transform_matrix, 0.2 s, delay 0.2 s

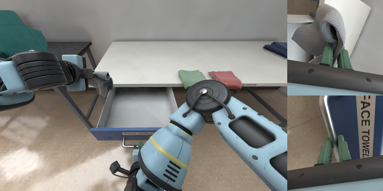R 381 14 695, 78 1 -62, 62 1 78, 14. L 593 225 943, 82 1 -57, 57 1 82, 11. Base. Head 0 46. Camera 232 0 1183, 70 0 -72, 0 -100 0
right matrix: -0.013 0.620 0.785 0.381 1.000 0.007 0.011 0.014 0.001 0.785 -0.620 0.695; gripper: 0.014
left matrix: -0.011 0.573 0.820 0.593 1.000 0.007 0.008 0.225 -0.001 0.820 -0.573 0.943; gripper: 0.011
base: 0.000 0.000 0.000
head: 0.001 0.798

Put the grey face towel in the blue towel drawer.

right matrix: -0.014 0.625 0.781 0.363 1.000 0.005 0.013 0.015 0.004 0.781 -0.625 0.695; gripper: 0.010
left matrix: -0.011 0.577 0.817 0.593 1.000 0.007 0.008 0.225 -0.001 0.817 -0.577 0.943; gripper: 0.005
head: 0.001 0.799
